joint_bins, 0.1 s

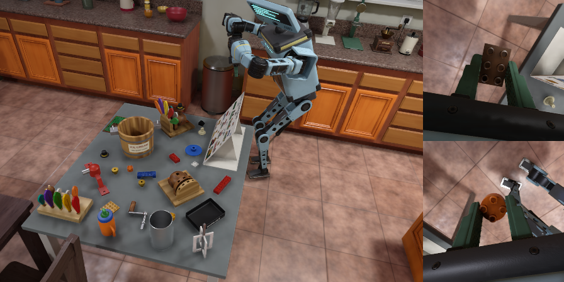R joints 122 35 -78 126 104 -99 144, 360 -114 284, 1 0 -100, -78 -63 0, 31. L joints 124 28 -87 112 106 -101 76, 399 106 262, -12 11 -99, 16 98 9, 31. Torso joints 421. Base. Camera 945 1913 1202, -18 -76 -63, -98 17 7

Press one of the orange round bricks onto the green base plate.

128 129 128 128 128 128 127 1 128 127 128 127 128 128 128 1 128 140 126 129
